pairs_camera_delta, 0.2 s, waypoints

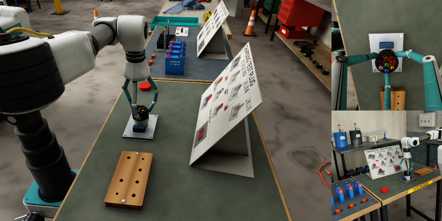R -93 5 801, 0 81 59, 79 37 -50, 52, tips 0 -32 199, 30 13 199, -27 19 199. Base. Camera 545, 0 -81 -59

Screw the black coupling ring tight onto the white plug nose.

position x=+0 y=+0 z=-1 rotation rx=+0.0 ry=-0.1 rz=+0.0 grip=-6 thumb thumb_x=+0 thumb_y=-1 thumb_z=+0 index index_x=+1 index_y=+0 index_z=+0 middle middle_x=-1 middle_y=+0 middle_z=+0 | base forward=+0 left=-1 turn_left=+0.0
